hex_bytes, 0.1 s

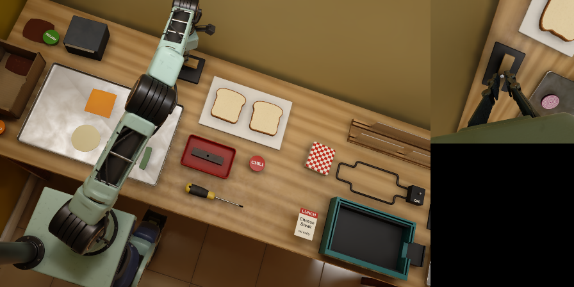R 29 1243 633, 0 100 0, 35 0 -94, 17. Base. Camera 1327, 11 96 25, 99 -11 0

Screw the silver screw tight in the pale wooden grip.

7FB7FE801800800800FFF800800800
